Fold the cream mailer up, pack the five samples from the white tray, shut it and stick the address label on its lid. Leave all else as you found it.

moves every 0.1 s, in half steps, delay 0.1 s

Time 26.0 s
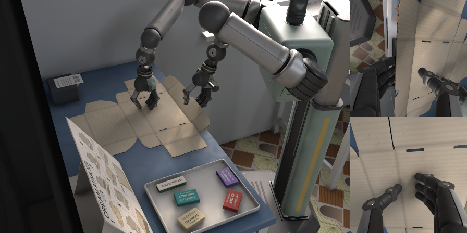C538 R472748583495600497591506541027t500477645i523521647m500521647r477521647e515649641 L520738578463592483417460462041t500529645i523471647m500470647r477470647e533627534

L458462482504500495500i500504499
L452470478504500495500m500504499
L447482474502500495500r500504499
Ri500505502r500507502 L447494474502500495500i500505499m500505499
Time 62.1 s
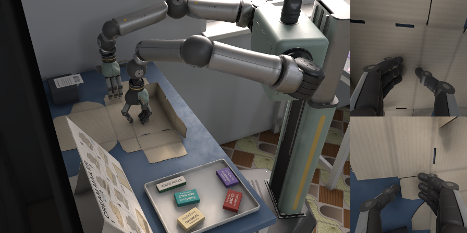C538 R437748605506598483533482407038t500472645i523528647m500528646r477528647e506659632 L464748560495600498406495467025t500523645i523480646m500480646r477480646e520646514

R512506475
R513506477t500499501
R511506483t500500501 Li500498501m500498501r500498501
Rt500502501
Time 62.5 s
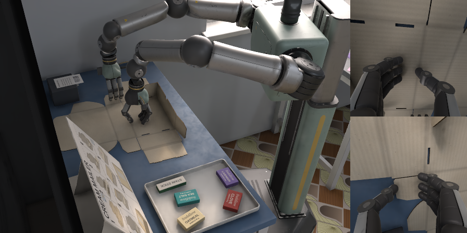C538 R438747602505598483533482407042t500468645i523528647m500528646r477528647e506659632 L464748560495600498406495467025t500523645i523480647m500480647r477479647e520646514

hold
Rt500504500 Li500497501
R507508496t500505500 Lm500498501r500497501
R507502496
R508498493t500506500
R506496494 Lm500498501
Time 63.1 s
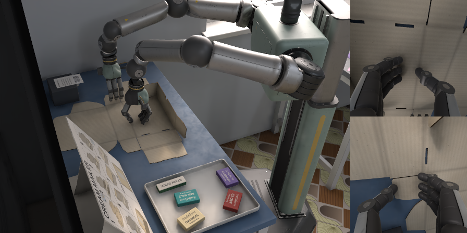C538 R438747601505598483533482407043t500467646i523528647m500528646r477528647e506658632 L464748560495600498406495467026t500523645i523479647m500479647r477479647e520646514

R507494496t500508499
R507490496496500497500
R506488494t500505499r500499500
R506484494497500499500t500507498i500498500m500499500r500498500
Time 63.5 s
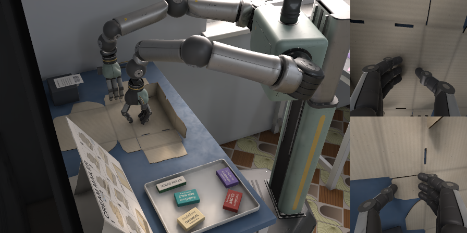C538 R438746601506598482533481407043t500467646i523528647m500528646r477528647e506658632 L464748560495600498406495467026t500523645i523479647m500479647r477479647e520646514

R506480494497500499500t500510497i500496499m500497499r500496499
R506474494495500498500t500517495i500493498m500493498r500493498e502486499
R509470491494498497500t500521494i500491498m500491498r500491498 Li500498500
R509464491492500498500t500525491i500487497m500487497r500487497
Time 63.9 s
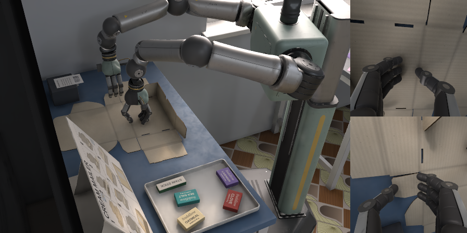C538 R439742600507598479533478408030t500476643i523523645m500524645r477523646e507654633 L464748560495600499406495467026t500523645i523479647m500479647r477479647e520646514

R508462485492500498500t500519493i500489497m500489498r500489497
R510464481491500496500t500492504i500503502m500503502r500503502
R512468475491500496500t500489507i500505503m500505503r500505503 Lr500498501
R509480484t500485507i500507503m500506503r500507503
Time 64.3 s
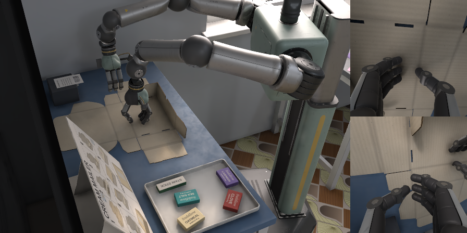C538 R440734597510596473532471410009t500490640i523516645m500516645r477515645e508651634 L464748560495600499406495467026t500523645i523478646m500479647r477479647e520646514

Li500499501
hold
Li500500501
hold
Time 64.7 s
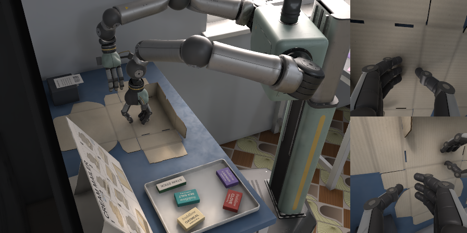C538 R440732596510595472532470410024t500479645i523520646m500520647r477520646e508651634 L464748560495600499406495467026t500523645i523478647m500479647r477479647e520646514

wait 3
R504500498 Lm500498500
hold
hold
R491506534495500498500t500498500i500502500m500502500r500502500
R479518566488500495500t500494500i500505500m500505500r500506500 L503512496i500501500
R481542561485500494500t500492500i500507500m500507500r500508500
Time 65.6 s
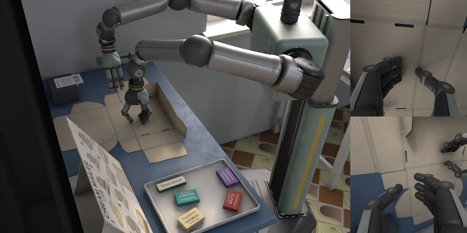C538 R439734600511595469532467411026t500478645i523521646m500521647r477521647e507654633 L464748560495600499406495467027t500523645i523478647m500478647r477479647e520646515

R489562531486498496500m500506500r500506500 L501514497
R498560513 Lm500499501
R501542502
R504518491
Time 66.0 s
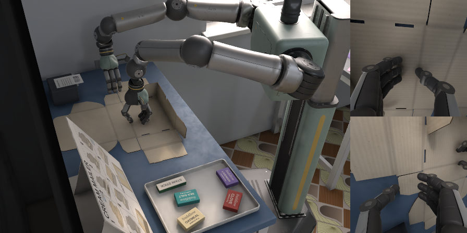C538 R436745607514591462531460414039t500471645i523527646m500527647r477527647e506664633 L464748560496600499406495467027t500523645i523478646m500478646r477479646e520646514

R508506485 Lm500500501
R510502481
R510502481
R510504481
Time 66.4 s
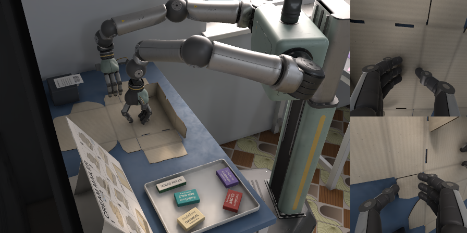C538 R437746604514592463531460414039t500471644i523527646m500528647r477528647e506663633 L464748560496600499406495467027t500523645i523479646m500478646r477479646e520646515

R511504478 Li500501501r500497501
R510504481497500499500t500501501 Lm500500501
R508504486
R508504489t500504500
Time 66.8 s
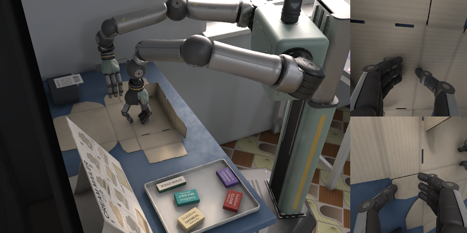C538 R438746603512592463531461413043t500467645i523527646m500528647r477528647e506662634 L464748560496600498406495467027t500523645i523479647m500478646r477479646e520646515

R508504489t500506500
Rt500507500 Lm500500501
Rt500508500
Rt500509499 Lr500496501
Rt500510499
R508504489
R508502489t500511498
R508500489t500512498 Lm500501501
R508498489t500513498
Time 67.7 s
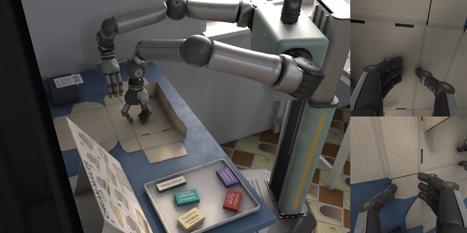C538 R438745603513592463531461413044t500466646i523527646m500528647r477528647e506662634 L464748560496600498406496467027t500523645i523479647m500478647r477479646e520646515

R508494489t500513497
R508490489t500514497
R508488486t500508498m500499500 Li500501500
R507486487i500498500m500498500r500498500
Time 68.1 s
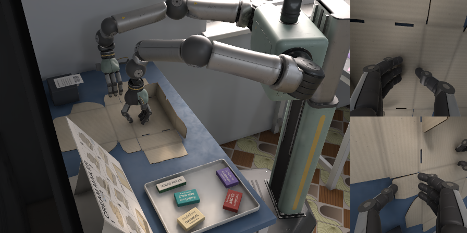C538 R438744602513592463531461414041t500469645i523527646m500528647r477528647e506661634 L464748560496600498406495467025t500523645i523480647m500480647r477478646e520646515

R508482489m500497499r500497499
R508478489 Lr500497502
R508474489i500498500 Li500499500m500499501
R509470484m500499500r500499500
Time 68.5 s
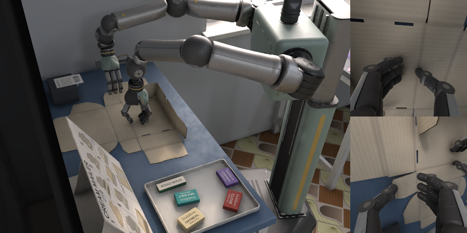C538 R438740601513592463531460414039t500468645i523525646m500525646r477525646e506658635 L464748560496600499406495467025t500523645i523480647m500480647r477478646e520646514

R511468478
R512468473
R515470469 Lm500498501
R517476461t500507499i500499500m500499500r500499500 Li500499501r500498502
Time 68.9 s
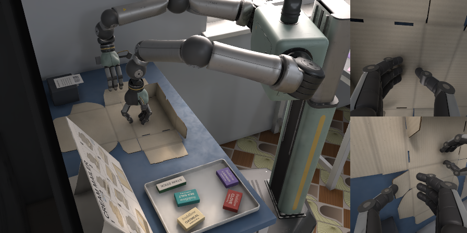C538 R440732597513592463531460414038t500469645i523524646m500525646r477525646e507654635 L464748560495600499406495467025t500523645i523479646m500480647r477478647e520646514

R521484455t500507499m500498500
R522496449t500508499i500498500r500498500
R522508445t500507499i500498500m500497500r500497500
R523518446t500505500i500496499m500496500r500496500 L502514499i500498500m500497501
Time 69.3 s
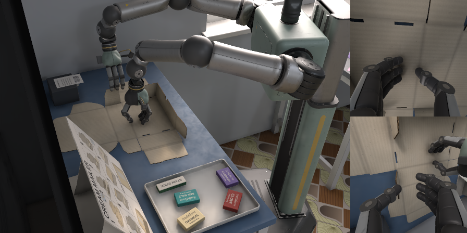C538 R443729588513592463531461414024t500481641i523523646m500523646r477523646e507652635 L464748560495600499406495468025t500523645i523480647m500480647r477479647e520646514

R522524452t500502501i500495499m500495499r500495499
R518528458t500501501i500494499m500495499r500494499
R516532466t500501501i500494499m500495499r500494499 Li500498501r500498501
R511544483496500497500t500501501i500494499m500495499r500495499 Lm500496501
